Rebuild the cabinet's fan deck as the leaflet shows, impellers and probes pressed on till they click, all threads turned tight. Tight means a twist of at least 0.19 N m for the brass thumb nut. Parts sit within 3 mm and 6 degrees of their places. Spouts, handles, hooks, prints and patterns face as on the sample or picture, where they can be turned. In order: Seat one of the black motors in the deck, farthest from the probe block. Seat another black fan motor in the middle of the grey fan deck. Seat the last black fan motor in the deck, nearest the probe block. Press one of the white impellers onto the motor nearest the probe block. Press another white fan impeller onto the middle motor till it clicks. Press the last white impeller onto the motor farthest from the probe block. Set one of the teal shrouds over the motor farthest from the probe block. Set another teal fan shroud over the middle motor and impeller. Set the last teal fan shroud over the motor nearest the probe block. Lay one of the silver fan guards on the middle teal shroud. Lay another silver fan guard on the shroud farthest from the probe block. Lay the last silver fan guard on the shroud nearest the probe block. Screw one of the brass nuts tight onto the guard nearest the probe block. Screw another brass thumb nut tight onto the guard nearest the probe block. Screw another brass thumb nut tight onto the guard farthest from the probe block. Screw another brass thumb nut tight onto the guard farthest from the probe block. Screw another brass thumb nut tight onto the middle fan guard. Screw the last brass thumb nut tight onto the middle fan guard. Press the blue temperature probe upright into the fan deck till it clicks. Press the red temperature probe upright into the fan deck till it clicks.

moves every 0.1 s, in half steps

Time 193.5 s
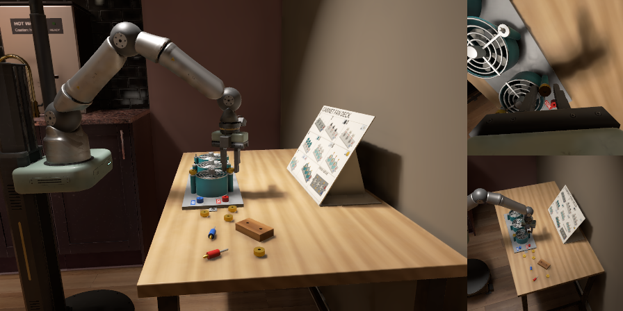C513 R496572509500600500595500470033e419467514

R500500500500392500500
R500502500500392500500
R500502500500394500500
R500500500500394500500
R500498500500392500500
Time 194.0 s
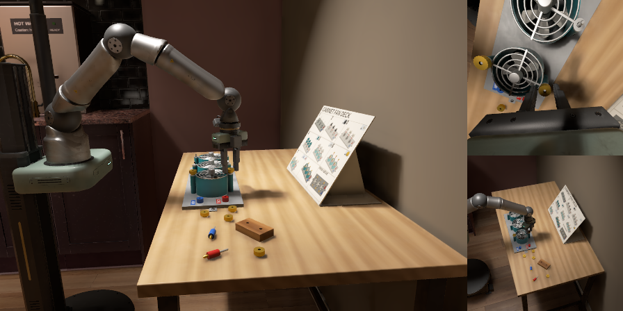C513 R496572509500600499575500566033e417469505

R500500500502392501500
R500502500500394500500
R500500500500408500500
R499500502500422500500
R500502500500430500500e494528456
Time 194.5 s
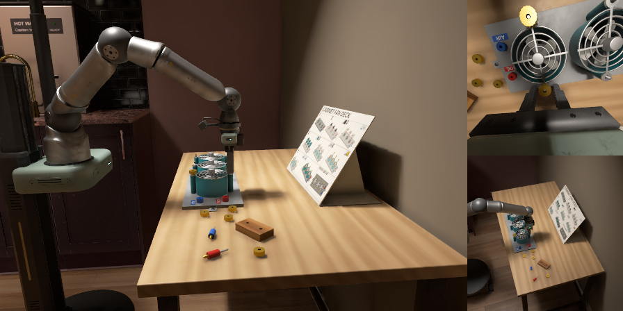C513 R496572509500600499497501600033e416472497

R500500500500456500500e494530456
hold
R501498503500498500500
R500500500500500500467
hold
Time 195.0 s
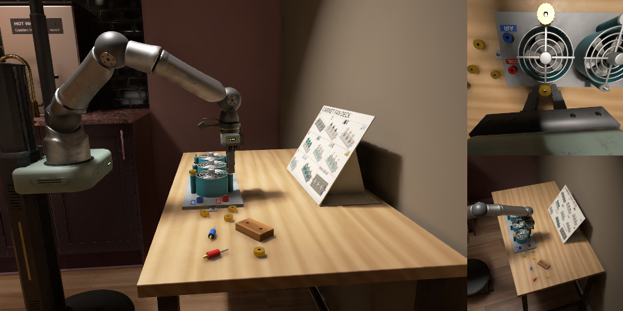C513 R496572509500600499483501599023e415476491

R500500500
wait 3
R500500500500546500500
R500500500500592500500
R500500500500606500500
R500500500500608500500
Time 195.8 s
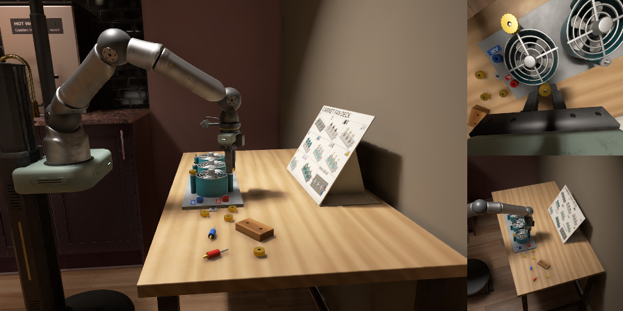C513 R496572509500600499537501593023e416473496

R500500500500608500500
R500500500500606500500
R499502502500608500500
R501502503500608500500
R501502503500608500500
